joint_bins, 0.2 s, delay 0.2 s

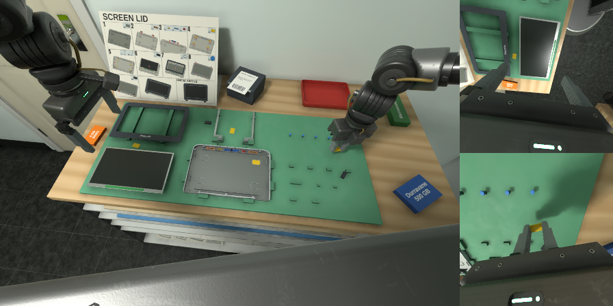R joints 94 55 -119 107 -65 -5 -38, 459 -402 53, 0 0 -100, -2 -100 0, 23. L joints 123 33 -123 117 -65 18 -120, 476 249 234, 0 0 -100, -94 34 0, 110. Torso joints 809. Base. Head -7 58. Camera 118 -9 631, 53 -7 -85, -13 -99 0

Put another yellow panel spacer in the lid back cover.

129 111 128 148 127 121 171 42 128 128 128 128 128 128 128 255 127 128 128 128 128 128
